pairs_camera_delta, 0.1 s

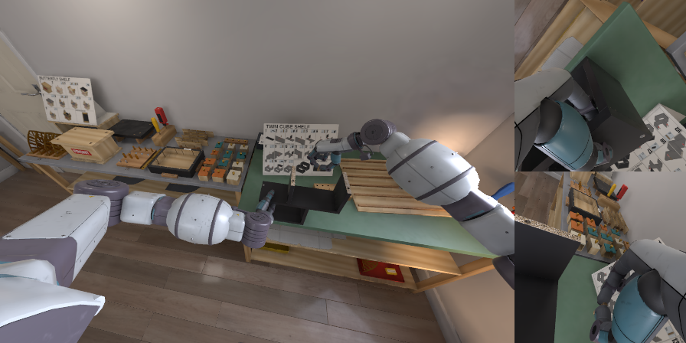R 266 -18 742, -8 68 73, -82 -46 34, 0, tips 24 46 133, 28 69 135, 8 56 79. L 62 111 761, 40 -65 65, 0 -71 -71, 10, tips 22 -40 153, 30 -70 155, 5 -70 155. Base. Camera 756, 0 -71 -71

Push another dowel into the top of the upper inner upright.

R: position x=-36 y=-3 z=-40 rotation rx=+0.0 ry=-1.4 rz=-1.4 thumb thumb_x=+1 thumb_y=+6 thumb_z=-3 index index_x=+1 index_y=-5 index_z=-3 middle middle_x=+0 middle_y=+0 middle_z=+1 | L: position x=+0 y=+0 z=+0 grip=-10 thumb thumb_x=+2 thumb_y=-16 thumb_z=-5 index index_x=+0 index_y=+11 index_z=-4 middle middle_x=+0 middle_y=+5 middle_z=-2 | base forward=+0 left=+0 turn_left=+0.0
